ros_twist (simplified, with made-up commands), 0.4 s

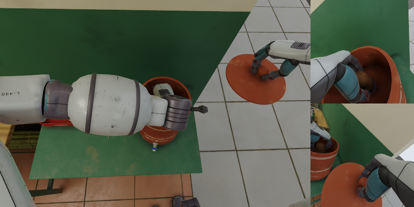R 511 -392 428, 5 2 -100, 91 41 6, 18, tips 21 37 153, 29 78 154, 5 74 154. L 546 -43 271, 0 1 -100, -100 4 0, 58, tips 21 -19 153, 30 -97 154, 6 -97 154. Camera 286 99 925, 39 -16 -91, -29 -95 4

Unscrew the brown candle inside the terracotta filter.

right_twist: {linear: {x: 0.000, y: 0.000, z: 0.000}, angular: {x: 0.00, y: 0.00, z: 0.00}}
right_gripper: {position: 0.004}
right_thumb: {thumb_x: 0.000, thumb_y: 0.000, thumb_z: 0.000}
right_index: {index_x: 0.000, index_y: 0.000, index_z: 0.000}
right_middle: {middle_x: 0.000, middle_y: 0.000, middle_z: 0.000}
left_twist: {linear: {x: -0.001, y: 0.000, z: -0.001}, angular: {x: 0.01, y: 0.02, z: -1.78}}
left_gripper: {position: 0.058}
left_thumb: {thumb_x: 0.000, thumb_y: 0.000, thumb_z: 0.000}
left_index: {index_x: 0.000, index_y: 0.000, index_z: 0.000}
left_middle: {middle_x: 0.000, middle_y: 0.000, middle_z: 0.000}
